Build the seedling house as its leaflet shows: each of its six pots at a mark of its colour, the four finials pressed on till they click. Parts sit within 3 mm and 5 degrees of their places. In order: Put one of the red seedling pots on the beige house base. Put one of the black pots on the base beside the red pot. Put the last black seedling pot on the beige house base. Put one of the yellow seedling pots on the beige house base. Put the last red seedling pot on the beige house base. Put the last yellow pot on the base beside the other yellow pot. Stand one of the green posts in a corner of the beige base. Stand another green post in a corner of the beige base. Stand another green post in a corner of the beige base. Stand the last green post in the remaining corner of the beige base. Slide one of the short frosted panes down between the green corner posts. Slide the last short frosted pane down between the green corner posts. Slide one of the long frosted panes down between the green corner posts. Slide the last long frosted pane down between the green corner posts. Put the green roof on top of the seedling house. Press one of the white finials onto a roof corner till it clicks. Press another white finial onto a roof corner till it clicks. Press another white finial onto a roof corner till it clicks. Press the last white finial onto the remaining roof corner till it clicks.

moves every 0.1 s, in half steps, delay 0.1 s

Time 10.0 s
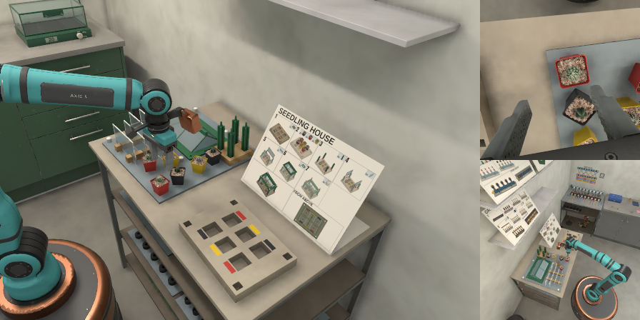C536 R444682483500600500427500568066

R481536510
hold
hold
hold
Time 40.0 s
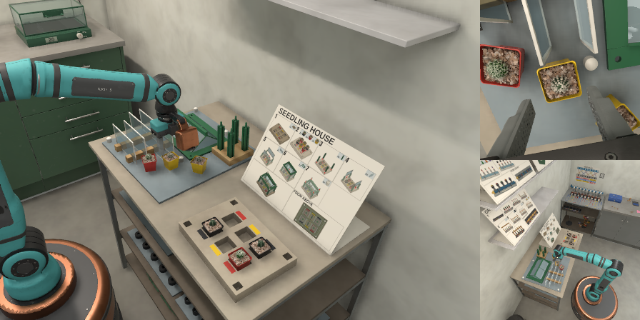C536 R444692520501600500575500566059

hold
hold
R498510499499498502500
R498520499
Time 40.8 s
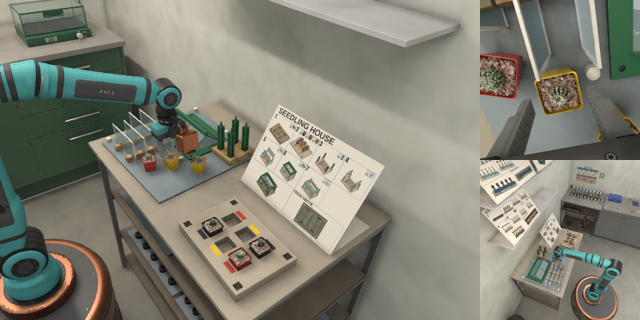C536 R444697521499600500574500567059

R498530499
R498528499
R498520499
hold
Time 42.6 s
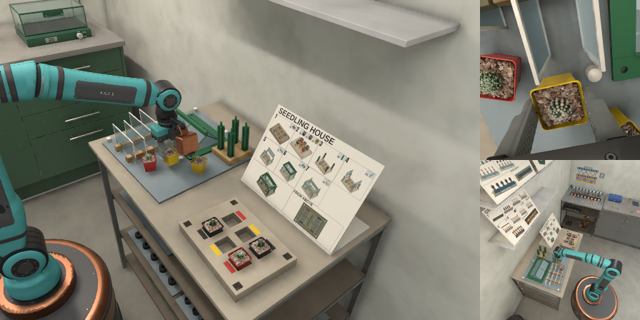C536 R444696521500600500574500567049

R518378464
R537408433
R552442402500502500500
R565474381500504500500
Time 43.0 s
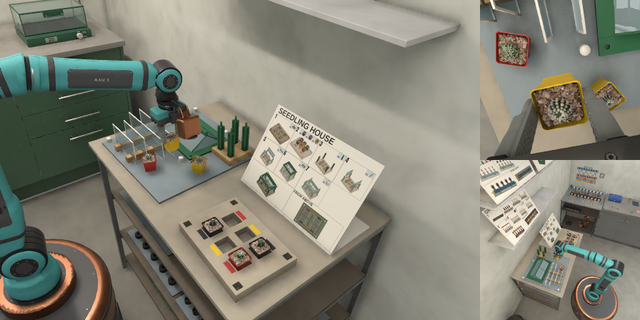C536 R447678514500600500574500567049

R571490371
R572498369498504499500
R572502367498504499500
R572502367498504499500
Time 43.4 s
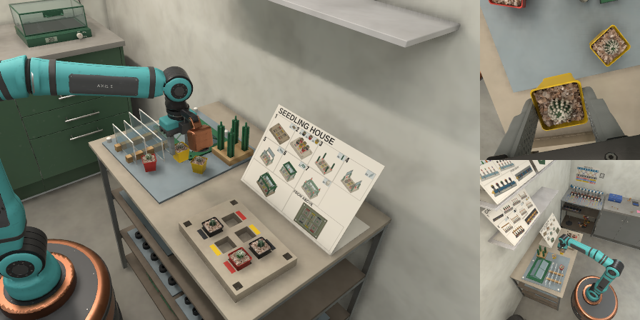C536 R459676494499600501575500566049

R572504369498504499500
R572502369498504499500
R572504369498504499500
R574502368498504499500
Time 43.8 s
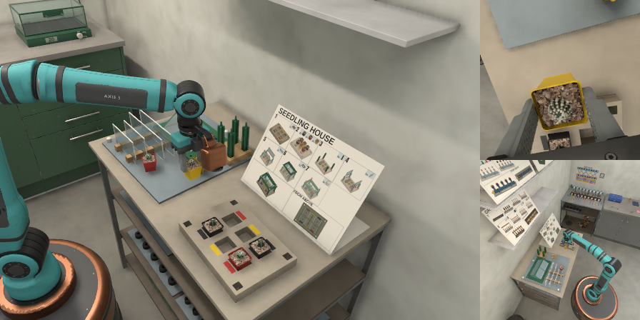C536 R471676473499600501577500564049

R572502367498506499500
R572504369
R572504369498504499500
R572510369498504499500
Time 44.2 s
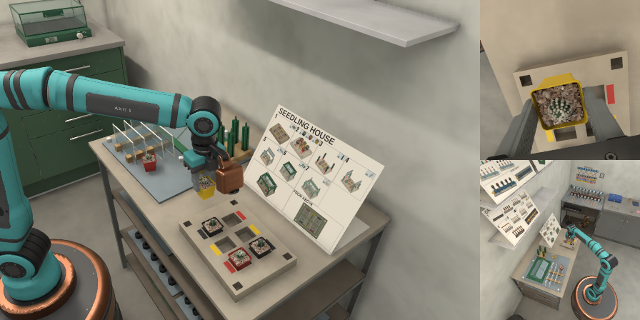C536 R483677452499600501579500562049

R570518373498504499500
R564540383498504499500
R554558399
R538566429
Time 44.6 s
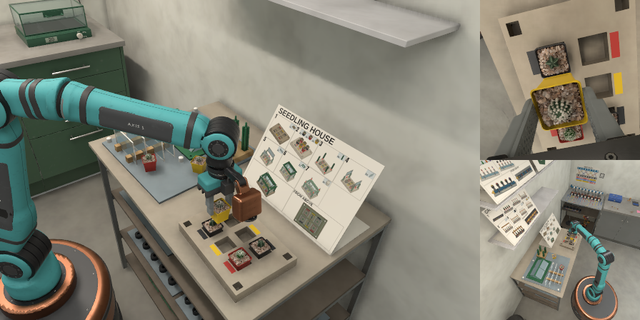C536 R494681433499600501580500560049

R520560458499502497500
R506540483
hold
hold
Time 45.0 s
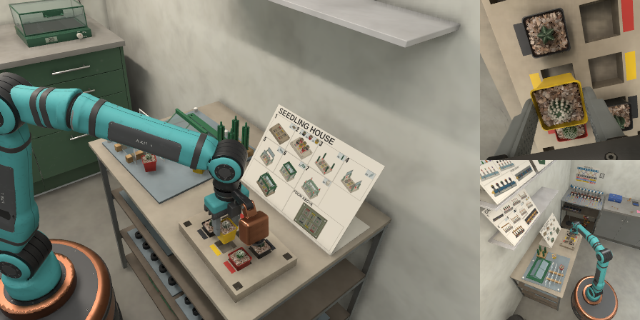C536 R498690425500600500580500559049

hold
hold
R500510500
R498524499
R498536499
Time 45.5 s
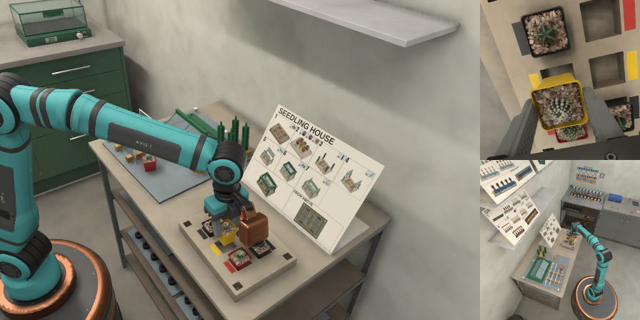C536 R498691425500600500580500559049

R497540501
R497540501498500499500
R497538501
R498534499
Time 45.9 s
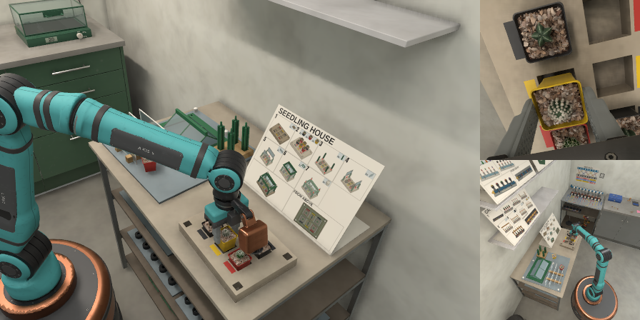C536 R498698425500600500580500559049

R498530499
R498518499
hold
hold
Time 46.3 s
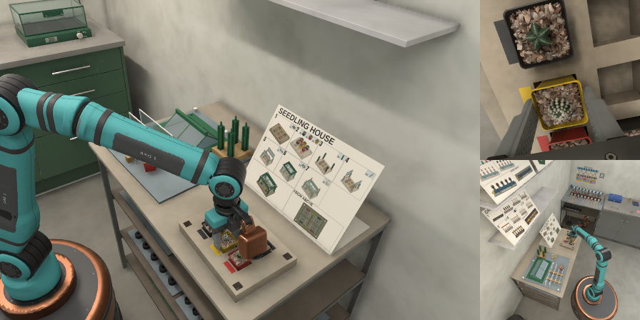C536 R498703425500600500580500559049

hold
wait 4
R498496499500500500510
hold
hold
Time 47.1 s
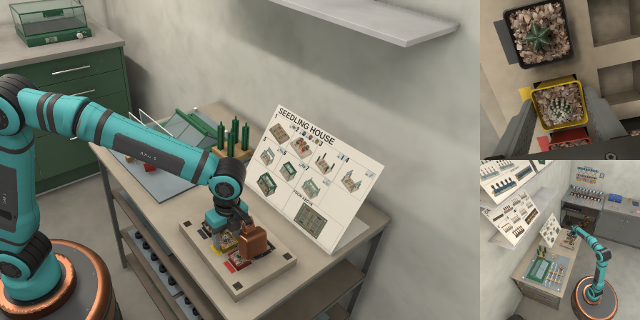C536 R498703425500600500580500559059

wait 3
R497480501
R495460502
R486432514
R471416530500502500500
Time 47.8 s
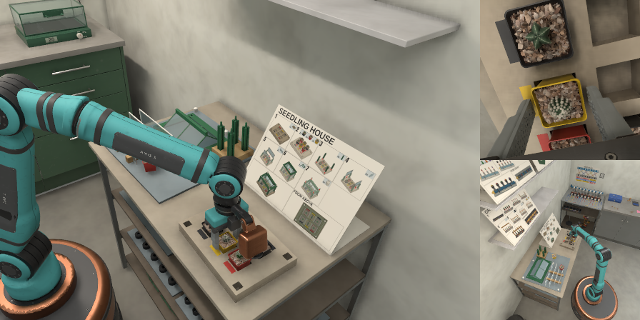C536 R498701425500600500580500559059

R449424560500504500500
R429442584500508500500
R416464603500508500500
R411478609502510501500
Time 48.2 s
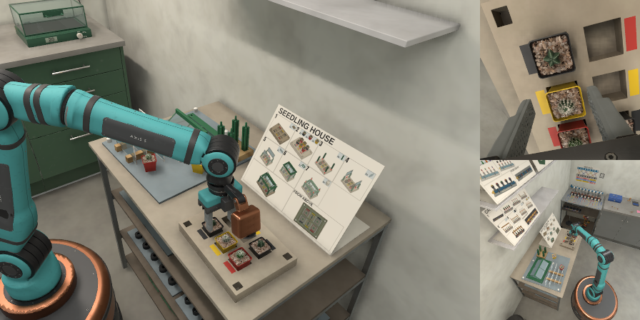C536 R492690433500600499582500558059

R410486611502510501500
R408490610502510501500
R408492610502510501500
R408490612502510501500
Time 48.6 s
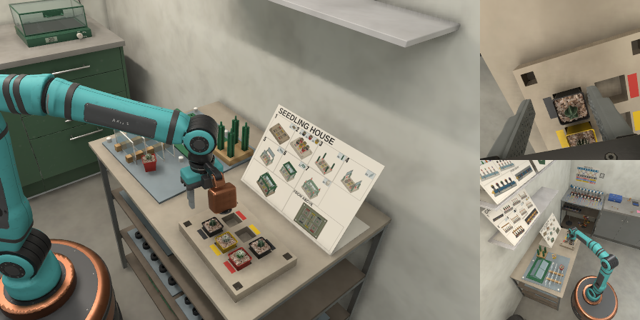C536 R478687451500600499585500553059

R408490612502512501500
R408490612500512500500
R408492612500510500500
R408492612502510501500
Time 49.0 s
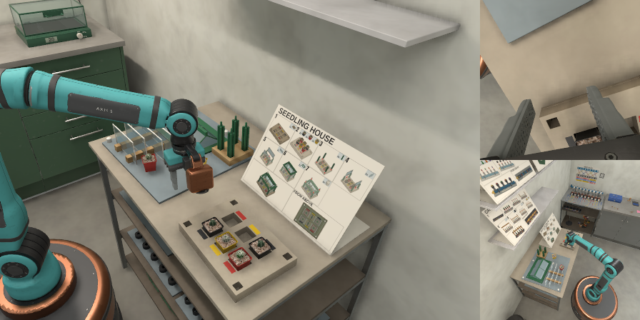C536 R464686468500600499588500548059

R409492613502510501500
R408492612502510501500
R408490612502510501500
R408492612502510501500
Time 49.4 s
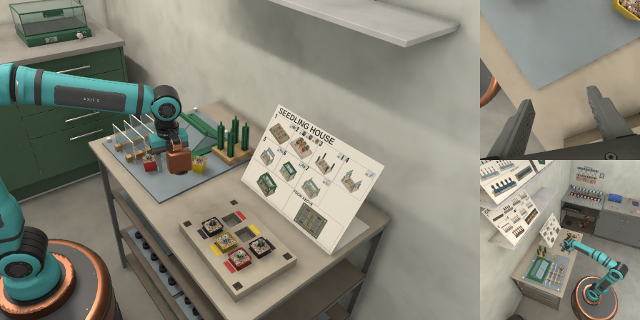C536 R449685487500600499591500542059

R408494610502510501500
R410500611502510501500
R416516603502508501500
R426534592502508501500
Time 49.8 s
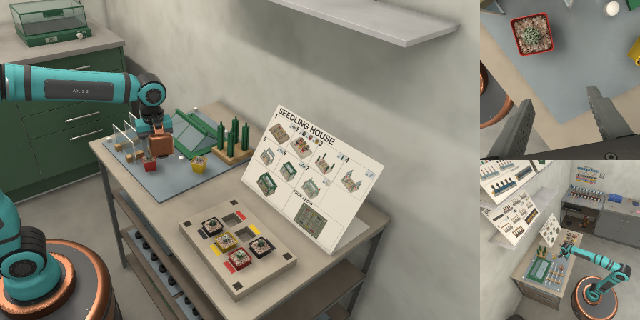C536 R435684504500600499593500537059

R448546562
R472548534
R489536511
hold
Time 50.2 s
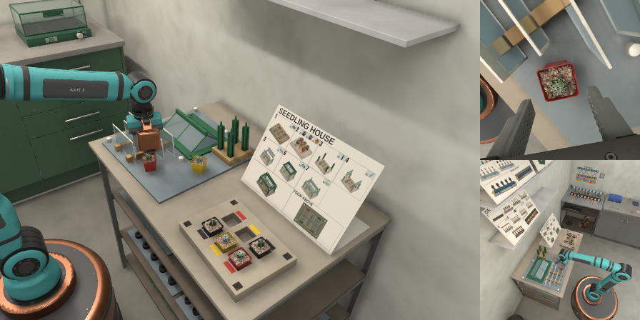C536 R425690516500600499594500534059

hold
hold
hold
R498508499500500500507
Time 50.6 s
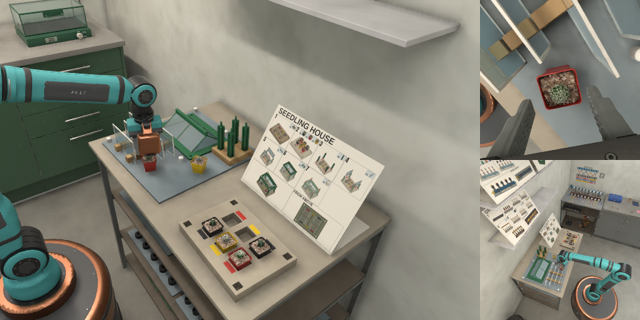C536 R425693517500600500594500534059

R498520499
R499530497
R501532498
R499532497
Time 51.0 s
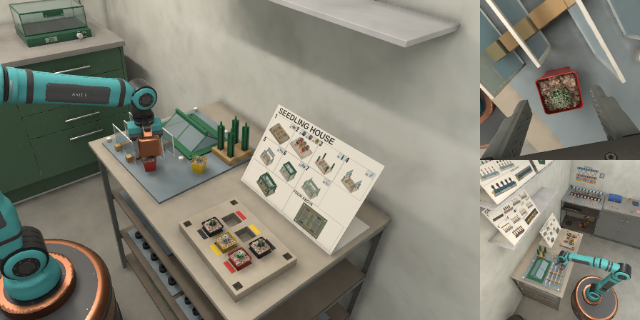C536 R425696517500600500594500534066

R498532499
R498532499
R498530499
R498520499
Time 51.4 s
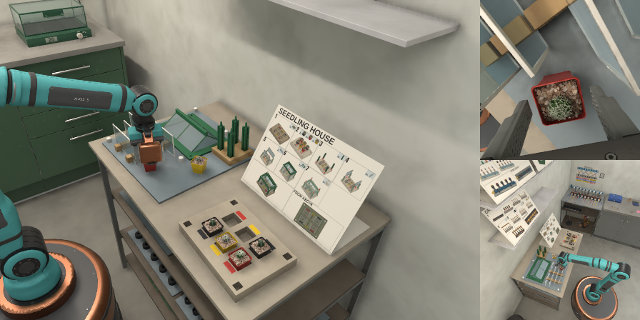C536 R425702517500600500594500534066

hold
hold
hold
R498498499500498500474
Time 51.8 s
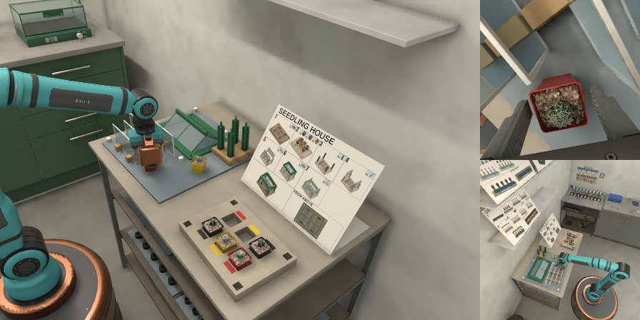C536 R425704517500600500594500534066

hold
hold
hold
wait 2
R498480499
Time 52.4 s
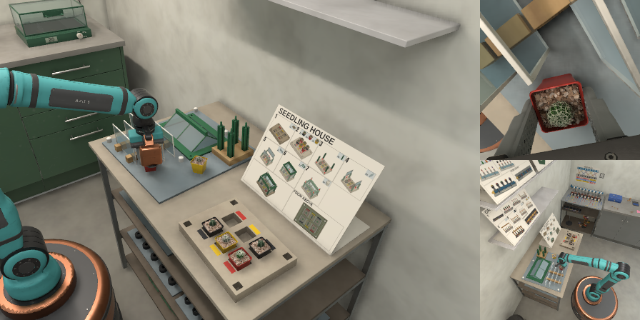C536 R425704517500600500594500535049

R504462495500502500500
R524444477500510500500
R547440456500520500500
R571450437500532500500
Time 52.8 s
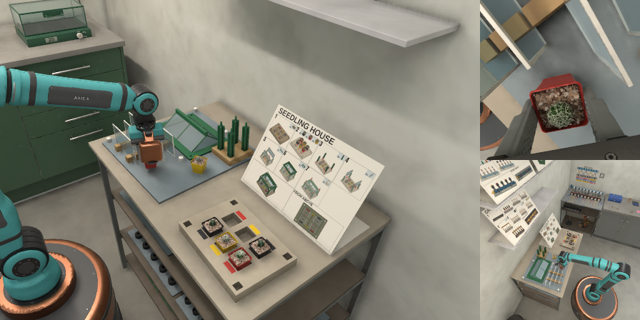C536 R427698515500600500595500532049

R584466425500540500500
R591482419500546500500
R592490417500548500500
R592494417498548499500
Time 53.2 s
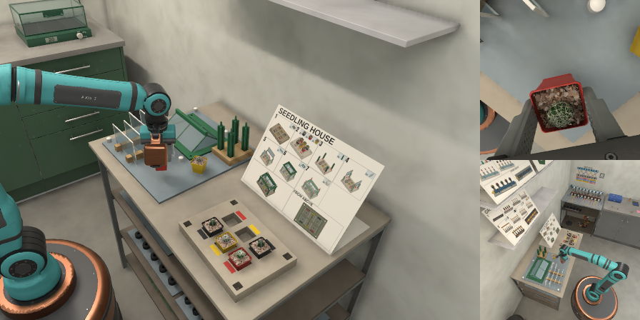C536 R440693504499600501599501511049

R592494417498548499500
R592496417498548499500
R592496415498548499500
R592496415499548497500
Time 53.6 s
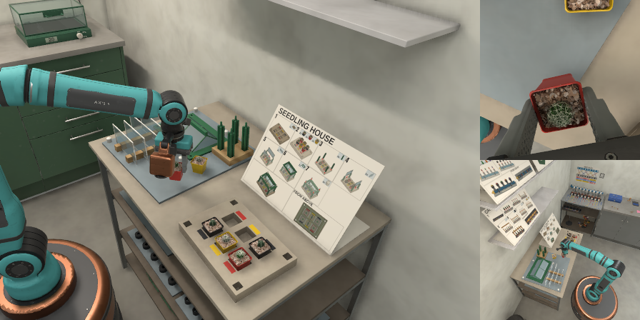C536 R455693491499600501599501484049

R592496415498548499500
R592494417498548499500
R592494417498548499500
R591496419498548499500
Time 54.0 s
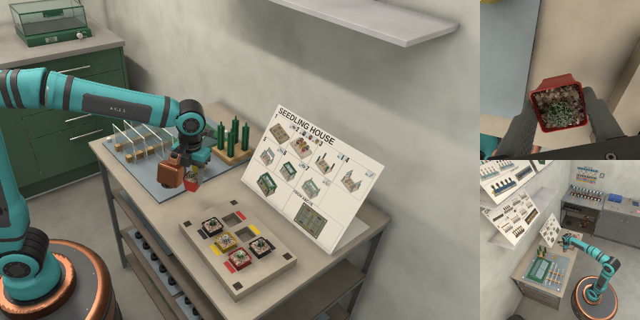C536 R470692477499600500591501459049

R589496419499548497500
R591496419501548498500
R591494419501548498500
R589494419500546500500
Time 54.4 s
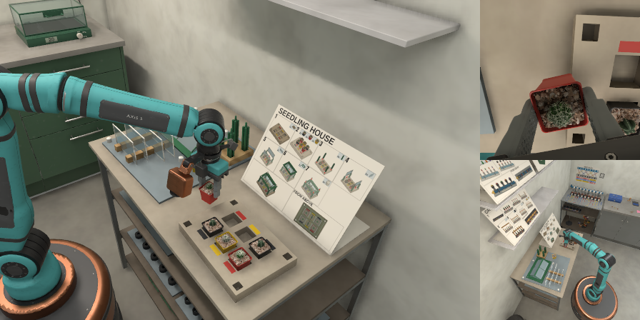C536 R485692464500600501577501436049

R585494423498540499500
R570494435498528499500
R553496452498518499500
R530496471
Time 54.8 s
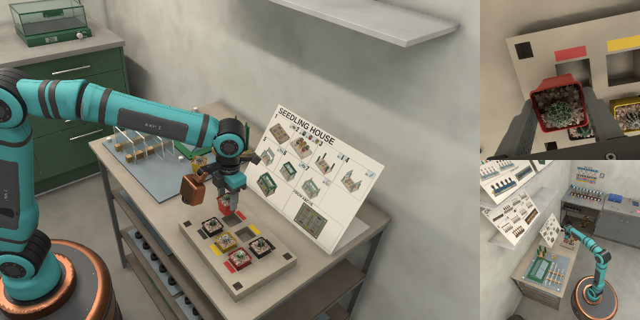C536 R499692452500600500562501421049

hold
hold
hold
hold
R498510499
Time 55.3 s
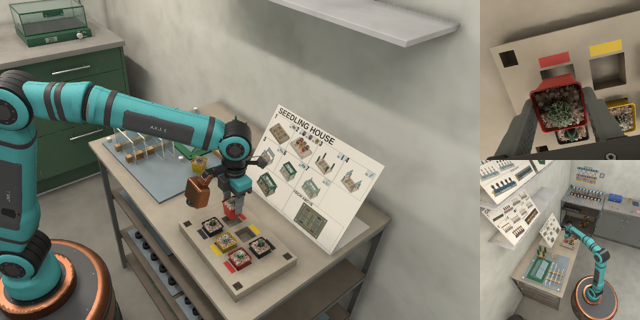C536 R502692450500600500560500420049

R498524499
R498536499
R498540499
R497538501
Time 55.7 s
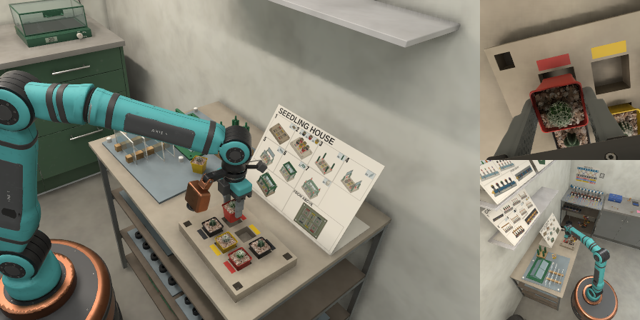C536 R502696450500600500560500420049

R496538500
R496534500
R498528499
R498518499
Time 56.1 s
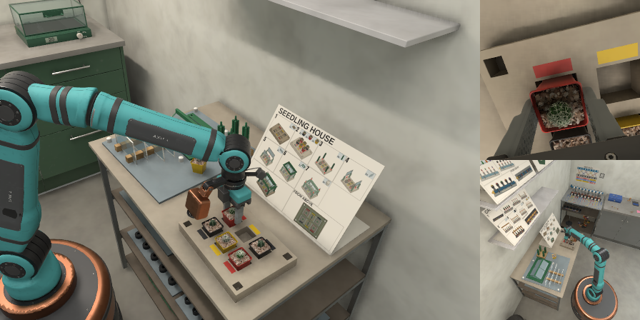C536 R502702450500600500560500420049

hold
hold
hold
R497498501500500500510
hold
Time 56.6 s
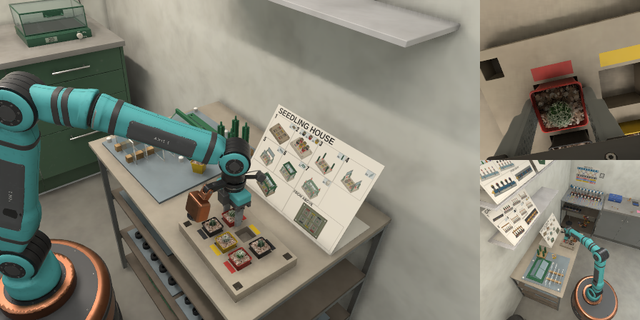C536 R502704450500600500560500420049

hold
hold
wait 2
R496478499
R496458500
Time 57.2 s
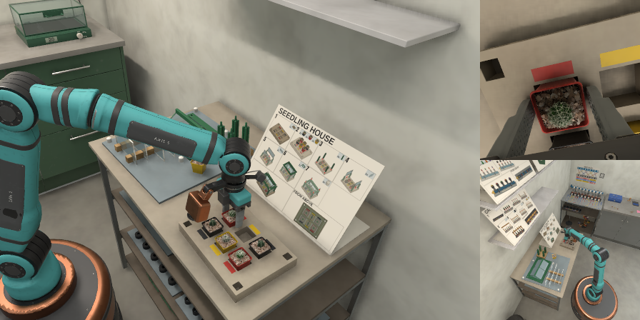C536 R502704450500600500560500420059

R491428514501498498500
R482412531501494498500
R469420565500484500500
R453440594500476500500
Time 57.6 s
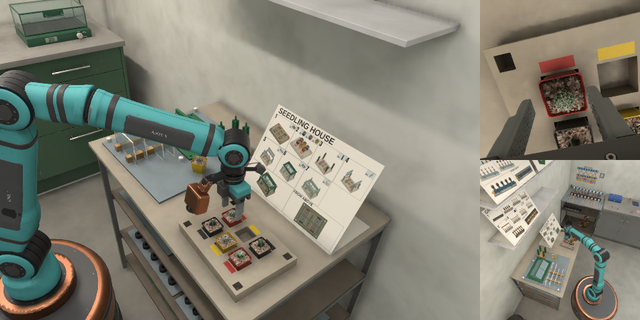C536 R501696452500600500560500420059

R443468615500468500500
R437480626500466500500
R435490629502464501500
R437492630502464501500
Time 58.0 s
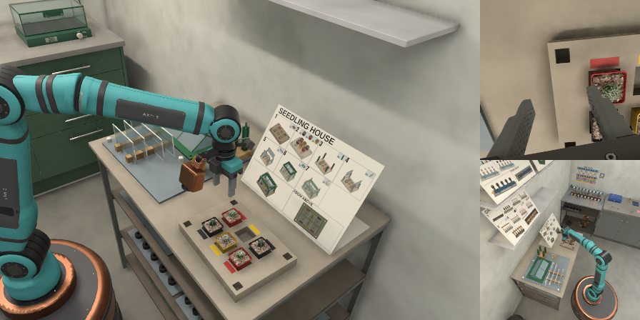C536 R493689468500600500572500430059

R437494630502464501500
R435494629502464501500
R435494629502464501500
R436498628502464501500
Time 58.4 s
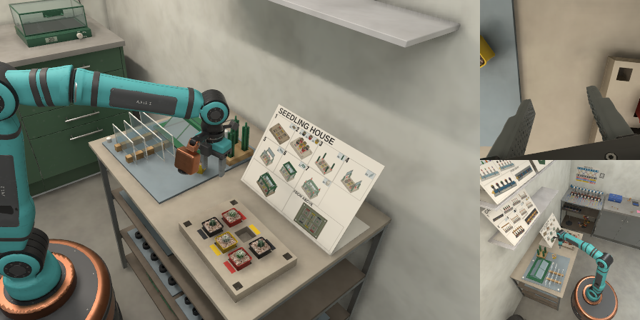C536 R483688489500600500584500446059

R439508625502466501500
R443516615501468498500
R456526588501478498500
R469530559502486501500
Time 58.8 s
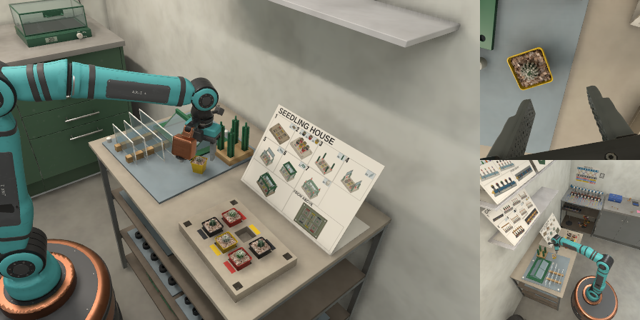C536 R474689509500600500593500463059

R484524530502494501500
hold
hold
hold
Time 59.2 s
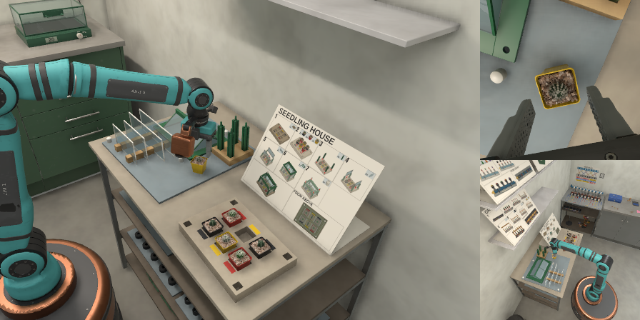C536 R470693517500600500595500469059

hold
R496508499500500500507
R496520499
R496528500
R497532501
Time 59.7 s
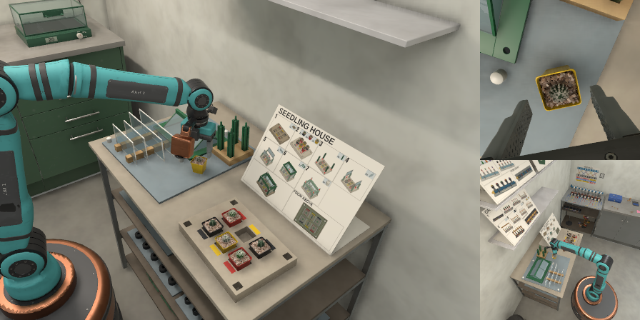C536 R470694517500600500595500469066

R497532501
R498532499
R498532499
R498530499
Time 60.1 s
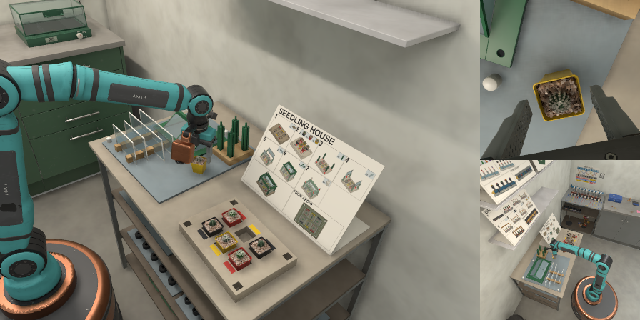C536 R470700517500600500595500469066

R497520501
hold
hold
hold
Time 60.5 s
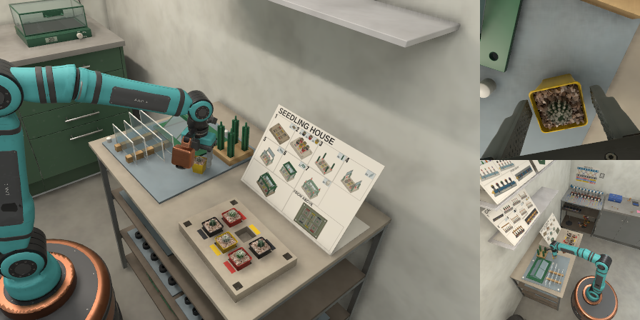C536 R470704517500600500595500469066

R498498499500500500474
hold
hold
hold
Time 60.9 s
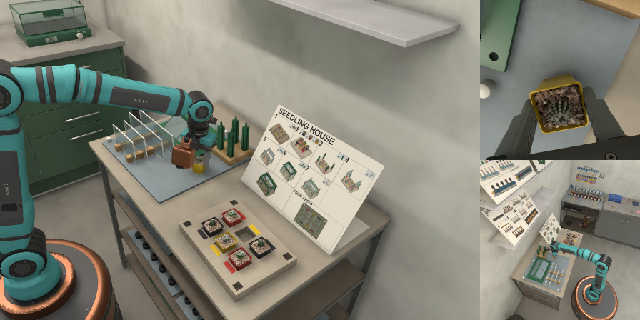C536 R470704517500600500595500469049

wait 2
R498476499
R500456494
R515436467501506498500
R531428435500512500500
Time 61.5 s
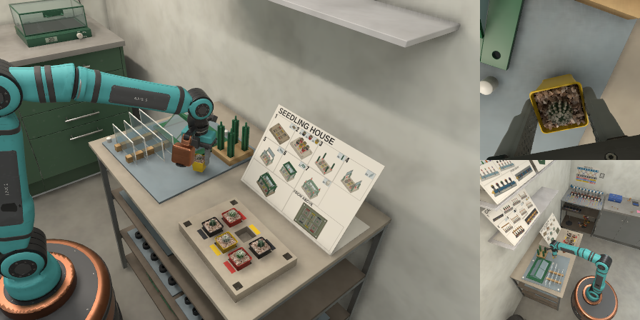C536 R470700516500600500595500469049

R548438403500520500500
R558448383500524500500
R564462372500528500500
R565468369498528499500
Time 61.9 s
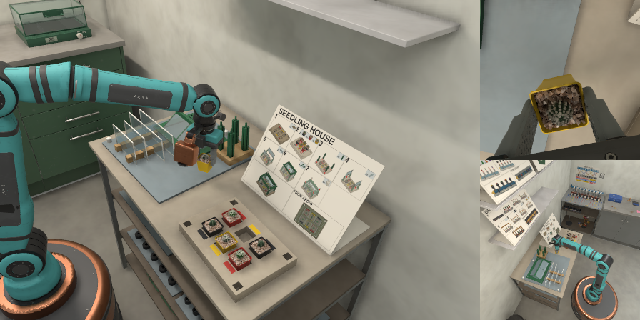C536 R478691502500600501591501459049

R566474367498530499500
R566474367498530499500
R566474367498530499500
R566474367498530499500
